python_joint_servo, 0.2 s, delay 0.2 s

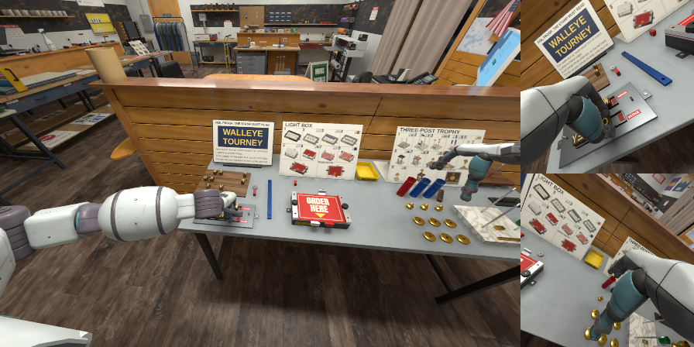R joints 25 73 -1 106 67 -72 17, 620 -559 292, 0 0 -100, 100 0 0, 119, tips 21 -14 152, 30 130 154, 6 130 155. L joints 62 58 -81 124 24 -70 77, 563 193 37, 0 0 -100, -100 -3 0, 11, tips 21 -36 153, 23 -79 155, 9 -56 79. Torso joints 550. Base. Head 7 42. Camera 135 10 687, 74 9 -67, 12 -99 0
right.servo_j([0.443, 1.273, -0.012, 1.858, 1.169, -1.262, 0.293])
right.gripper.move(0.119)
right.move_thumb(0.021, -0.014, 0.152)
right.move_index(0.030, 0.130, 0.154)
right.move_middle(0.006, 0.130, 0.155)
left.servo_j([1.089, 1.011, -1.407, 2.161, 0.417, -1.222, 1.345])
left.gripper.move(0.011)
left.move_thumb(0.021, -0.036, 0.153)
left.move_index(0.023, -0.079, 0.155)
left.move_middle(0.009, -0.056, 0.079)
torso.move(0.550)
base.move(0.000, 0.000, 0.000)
head.move(0.123, 0.733)

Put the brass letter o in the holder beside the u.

left.gripper.move(0.017)
left.move_thumb(0.021, -0.032, 0.153)
left.move_index(0.022, -0.083, 0.155)
left.move_middle(0.009, -0.055, 0.079)
